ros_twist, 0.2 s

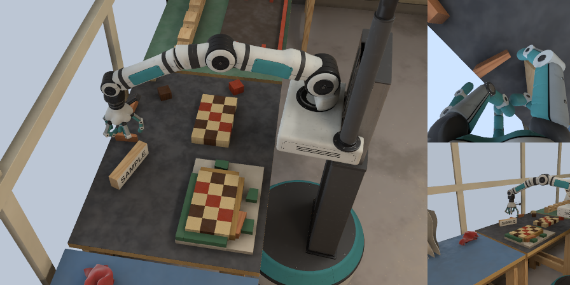R 765 168 72, -1 0 -100, -12 99 0, 39, tips 0 28 100, 60 -19 147, 16 22 109, -16 22 109, -57 -24 147. Base. Camera 96 1303 1467, 17 -63 -76, -97 -25 -1

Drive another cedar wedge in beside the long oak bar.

twist: {linear: {x: 0.010, y: -0.011, z: -0.009}, angular: {x: 0.03, y: -0.03, z: 0.05}}
gripper: {position: 0.039}
thumb: {thumb_x: 0.000, thumb_y: 0.000, thumb_z: 0.000}
index: {index_x: 0.000, index_y: 0.000, index_z: 0.000}
middle: {middle_x: 0.000, middle_y: 0.000, middle_z: 0.000}
ring: {ring_x: 0.000, ring_y: 0.000, ring_z: 0.000}
little: {little_x: 0.000, little_y: 0.000, little_z: 0.000}
cmd_vel: {linear: {x: 0.000, y: 0.000}, angular: {z: 0.00}}
